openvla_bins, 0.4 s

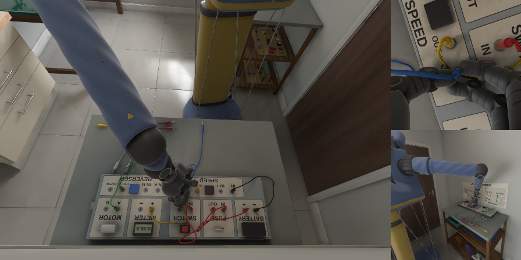R -37 222 740, 24 50 83, -36 84 -40, 0, tips 0 -10 158, 15 12 160, -15 -2 157. Base. Camera 793, 8 -51 -86

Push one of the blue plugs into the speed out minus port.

127 131 131 128 121 129 0 128 128 128 128 128 128 128 128 128 128 128 128
